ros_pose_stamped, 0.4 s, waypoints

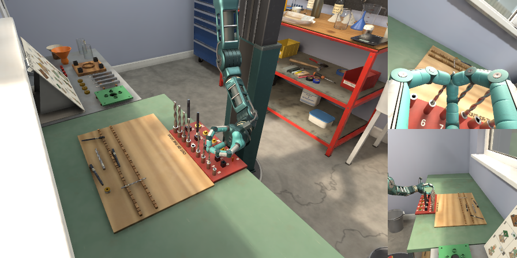R 350 420 106, 99 10 -3, 10 -99 0, 3, tips 0 -13 136, 8 4 136, -7 4 137. Base. Camera 667 969 657, -35 -72 -60, -91 42 1
pose: {position: {x: 0.3499, y: 0.4197, z: 0.1057}, orientation: {x: -0.716, y: -0.037, z: -0.696, w: 0.035}}
gripper: {position: 0.0030}
thumb: {thumb_x: 0.0000, thumb_y: -0.0126, thumb_z: 0.1361}
index: {index_x: 0.0077, index_y: 0.0044, index_z: 0.1363}
middle: {middle_x: -0.0068, middle_y: 0.0039, middle_z: 0.1368}
base: {forward: 0.0000, left: 0.0000, turn_left: 0.000}

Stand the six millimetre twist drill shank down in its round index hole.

pose: {position: {x: 0.3499, y: 0.4197, z: 0.0937}, orientation: {x: -0.716, y: -0.038, z: -0.696, w: 0.034}}
gripper: {position: 0.0000}
thumb: {thumb_x: 0.0000, thumb_y: -0.0084, thumb_z: 0.1339}
index: {index_x: 0.0037, index_y: 0.0024, index_z: 0.1330}
middle: {middle_x: -0.0033, middle_y: 0.0022, middle_z: 0.1331}
base: {forward: 0.0001, left: 0.0000, turn_left: 0.000}
